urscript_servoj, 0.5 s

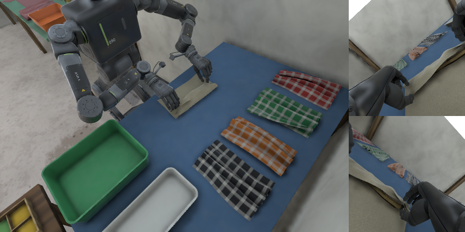R joints 61 24 -95 120 -6 -98 95, 442 -32 38, 42 -2 -91, 91 -4 42, 24, tips 15 27 124, 21 66 125, 4 66 125, -13 67 122, -28 68 109. L joints 26 56 -52 127 -3 -55 67, 459 195 34, 42 -7 -91, -89 15 -42, 13, tips 15 -27 124, 15 -67 126, 6 -43 74, -10 -40 66, -21 -39 59. Torso joints 273. Base. Camera 918 -437 740, -48 39 -79, 74 66 -12
servoj([1.0721, 0.4270, -1.6625, 2.0913, -0.0966, -1.7140, 1.6665]) # right
rq_move(191) # right
set_thumb([0.015, 0.027, 0.124]) # right
set_index([0.021, 0.066, 0.125]) # right
set_middle([0.004, 0.066, 0.125]) # right
set_ring([-0.013, 0.067, 0.122]) # right
set_little([-0.028, 0.068, 0.109]) # right
servoj([0.4551, 0.9819, -0.9093, 2.2134, -0.0579, -0.9539, 1.1624]) # left
rq_move(220) # left
set_thumb([0.015, -0.027, 0.124]) # left
set_index([0.015, -0.067, 0.126]) # left
set_middle([0.006, -0.043, 0.074]) # left
set_ring([-0.010, -0.040, 0.066]) # left
set_little([-0.021, -0.039, 0.059]) # left
set_torso([0.273])
set_base([0.000, 0.000, 0.0000])

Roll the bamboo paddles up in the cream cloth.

servoj([1.1015, 0.4306, -1.6598, 2.1076, -0.0470, -1.7143, 1.6653]) # right
rq_move(190) # right
set_little([-0.028, 0.069, 0.109]) # right
servoj([0.4995, 1.0020, -0.9304, 2.2264, -0.0003, -0.9660, 1.1518]) # left
set_index([0.015, -0.066, 0.126]) # left
set_little([-0.021, -0.039, 0.060]) # left
set_base([0.000, 0.000, 0.0002])
